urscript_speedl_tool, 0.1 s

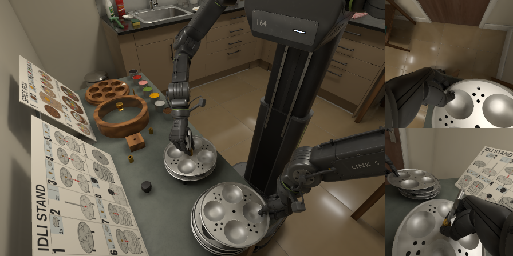R -21 552 502, 37 91 -18, -44 0 -90, 6, tips 13 25 104, 13 51 105, 6 38 55, -8 36 49, -18 35 45. L 179 575 286, -72 69 4, -69 -72 4, 0, tips 13 -37 103, 19 -47 104, 4 -46 104, -8 -34 52, -17 -33 47. Base. Camera 632, -2 67 75, 100 2 0

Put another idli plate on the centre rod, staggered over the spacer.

speedl(in_tool([0.000, 0.000, 0.000, 0.00, 0.00, 0.00]), a=5) # right
rq_move(238) # right
set_thumb([0.000, -0.021, 0.005]) # right
set_index([0.000, 0.020, 0.005]) # right
set_middle([0.000, 0.000, 0.000]) # right
set_ring([0.000, 0.000, 0.000]) # right
set_little([0.000, 0.000, 0.000]) # right
speedl(in_tool([0.000, 0.000, 0.000, 0.00, 0.00, 0.00]), a=5) # left
rq_move(255) # left
set_thumb([0.000, 0.000, 0.000]) # left
set_index([0.000, 0.000, 0.000]) # left
set_middle([0.000, 0.000, 0.000]) # left
set_ring([0.000, 0.000, 0.000]) # left
set_little([-0.006, 0.000, -0.012]) # left
set_base([0.000, 0.000, 0.00])
